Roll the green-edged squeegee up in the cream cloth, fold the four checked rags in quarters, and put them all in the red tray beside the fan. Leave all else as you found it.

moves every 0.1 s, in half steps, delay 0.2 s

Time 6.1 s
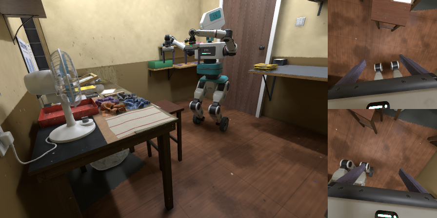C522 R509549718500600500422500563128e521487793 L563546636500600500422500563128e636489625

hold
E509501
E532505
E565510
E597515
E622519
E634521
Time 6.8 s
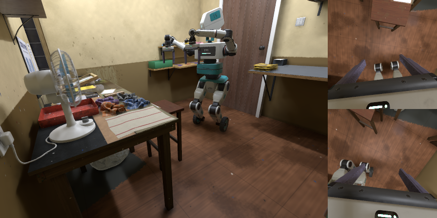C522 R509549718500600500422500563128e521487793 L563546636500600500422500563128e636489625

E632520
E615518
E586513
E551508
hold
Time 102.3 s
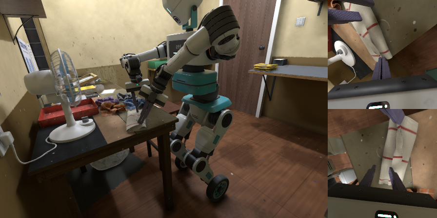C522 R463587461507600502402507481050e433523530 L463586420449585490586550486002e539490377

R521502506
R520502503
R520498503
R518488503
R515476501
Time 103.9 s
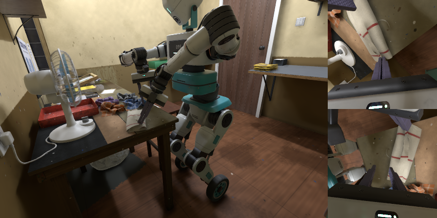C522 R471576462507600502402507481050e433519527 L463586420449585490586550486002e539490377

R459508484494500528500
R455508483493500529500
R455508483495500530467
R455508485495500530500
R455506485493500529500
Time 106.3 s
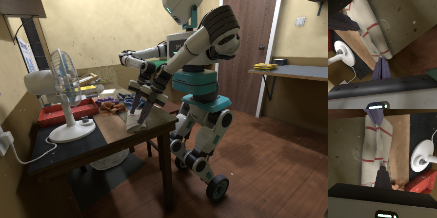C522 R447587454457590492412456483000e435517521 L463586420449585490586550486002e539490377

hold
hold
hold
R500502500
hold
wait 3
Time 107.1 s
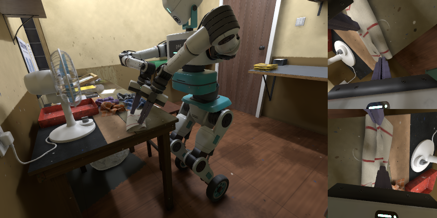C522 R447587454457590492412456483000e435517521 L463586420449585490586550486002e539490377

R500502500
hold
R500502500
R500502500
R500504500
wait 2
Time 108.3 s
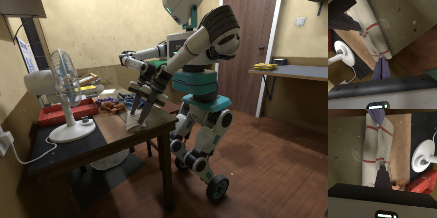C522 R447588454457590492412456483000e435518521 L463586420449585490586550486002e539490377

hold
hold
R502502501
R504502500
R508500501
R510500502
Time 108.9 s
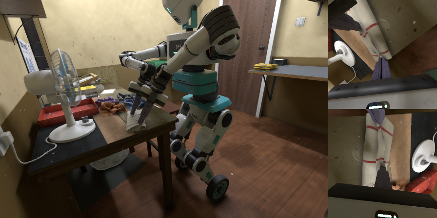C522 R447589454457590492412456483000e435518521 L463586420449585490586550486002e539490377

R512502502
R512502502
R512504502
R512504502
R511504504
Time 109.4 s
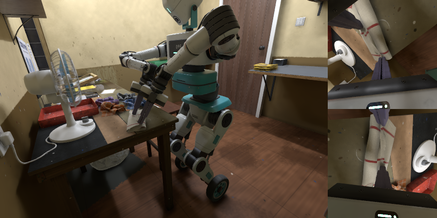C522 R450589454457590492412456483000e435519520 L463586420449585490586550486002e539490377

R512504502501498498500
R512504502
R514504503
R512504502
R510504502
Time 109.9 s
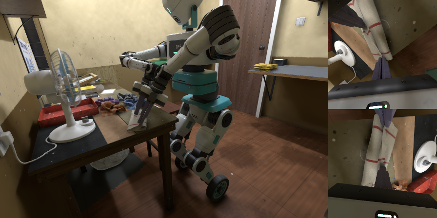C522 R452589455457590491412456482000e436519519 L463586420449585490586550486002e539490377

hold
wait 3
L500500500500500500518
hold
hold
hold
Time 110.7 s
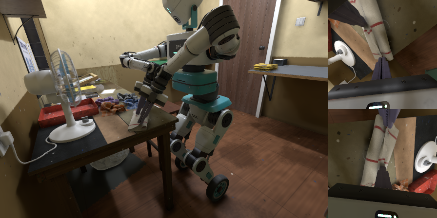C522 R454589455457590491412456482000e436520519 L463586420449585490586550486002e539490377

hold
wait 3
L500498500
L504496500503502499500e513504494
L509492499506502496500e521506491
L511490498507502494500e523504490
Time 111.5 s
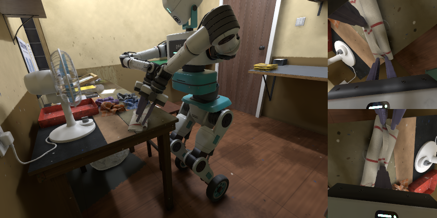C522 R454589455457590491412456482000e436520519 L464586420449585490586550486020e539490377

L507490498510502491500e520496493
L503492499514500486500
L496490500517498483500
L493490502521498480500
L491490501523498479500
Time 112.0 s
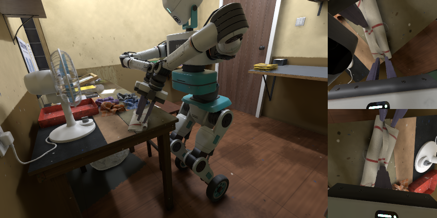C522 R454589455457590491412456482000e436520519 L465583420457590499590543490020e545489375

L493490502523498479500
L492490503523500479500
L492490503523500479500
L492490503523498479500
L493490502522498481500
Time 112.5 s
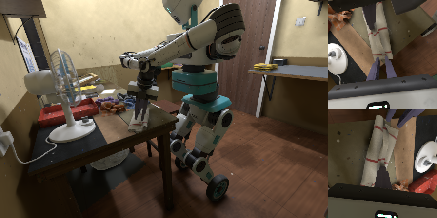C522 R454589455457590491412456482000e436520519 L463580420476595518597525498020e543490376

L493490502522498481500
L492488503523498479500e470516512
L493488502520498482500
L493492502514498486500
L497496501509500493500
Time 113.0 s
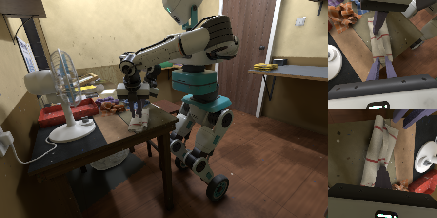C522 R454589455457590491412456482000e436520518 L461577421494592539600505504020e537495377

L500498500503500497500
L501500498
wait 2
L499502502500500500540
L500506506500500500540
L499510508500500500540
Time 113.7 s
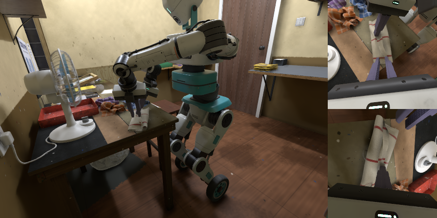C522 R454589455457590491412456482000e436520519 L460576421498590544600500504020e534498379

L500512511500500500540
L500512511500500500540
L500512511500500500540
L499512513500500500540
L499510513500500500540
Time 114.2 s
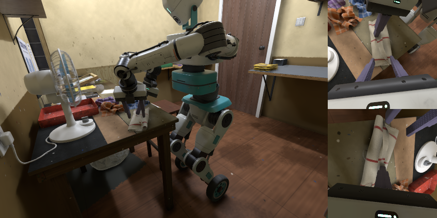C522 R454589455457590491412456482000e436520519 L460578423498590544600500504060e533499379

L498510510500500500540
L498512510500500500528
L500512511
L500512511
L499508508
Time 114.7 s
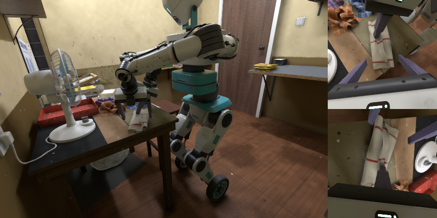C522 R454589455457590491412456482000e436520519 L460581426498590544600500504120e532500380

L500506506
hold
hold
hold
L499512504
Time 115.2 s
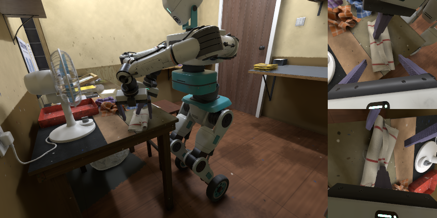C522 R454589455457590491412456482000e436520519 L460584428498590544600500504120e531501380

L496524509e492504505
L498530512
L498528512
L498530510
L498526510
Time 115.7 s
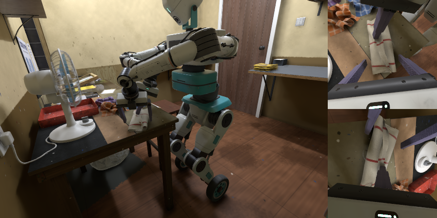C522 R454589455457590491412456482000e436520519 L460588430498590544600500504120e529502381

L500516506
L499506502
hold
hold
L500500500500500500497
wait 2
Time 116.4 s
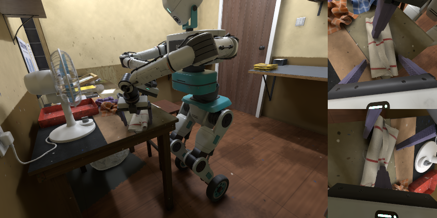C522 R454589455457590491412456482000e436520519 L459593432498590544600500504120e528505382

hold
L500500500500500500497
hold
L500500500500500500497
hold
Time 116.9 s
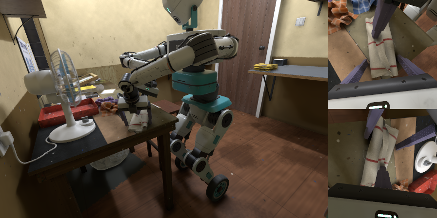C522 R454589455457590491412456482000e436520519 L459593432498590544600500504114e528505382

L501500498500500500497
hold
L500500500500500500497
hold
L500500500500500500497
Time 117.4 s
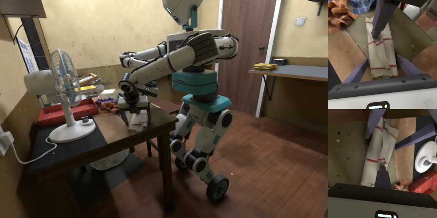C522 R454589455457590491412456482000e436520519 L460593432498590544600500504105e528505382

hold
L500500500500500500497
hold
L498500499500500500497
hold
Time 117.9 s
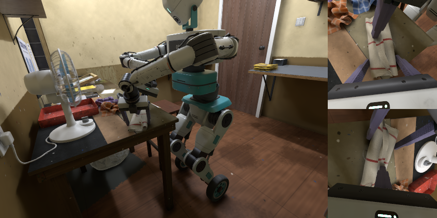C522 R454589455457590491412456482000e436520519 L460593432498590544600500504099e528505382

L500500500500500500497
hold
L500500500500500500497
hold
L500502500500500500497
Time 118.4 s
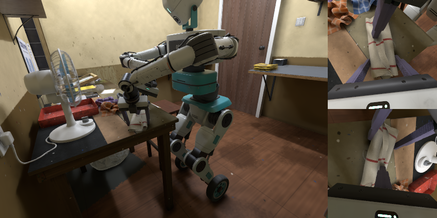C522 R454589455457590491412456482000e436520519 L459593432498590544600500504090e528505382

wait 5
R501504503
R504504501
R508506501
R510506502
R514506503501500498500
R515506501
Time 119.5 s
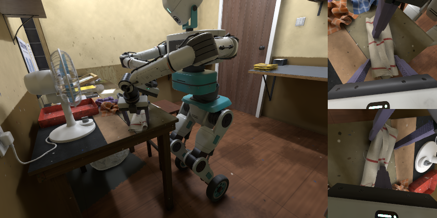C522 R455589455457590491412456482000e436520518 L459593432498590544600500504089e528505382

R516506502
R516506502
R517506500
R517506500
R519506501
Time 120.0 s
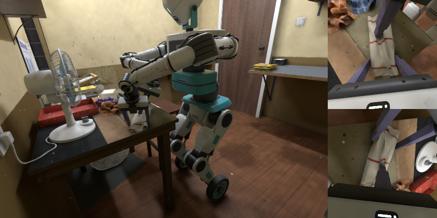C522 R458589456456590491412455483000e437520517 L460593432499590544600500503089e528505382

R519506501
R519506501
R518506498
hold
R513506499
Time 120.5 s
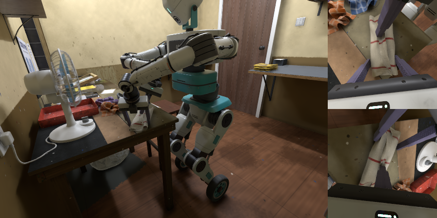C522 R460589456456589492412455483000e438521515 L460593432500590544600499501090e528506382

hold
hold
hold
R509502499
R509496499
R507492498
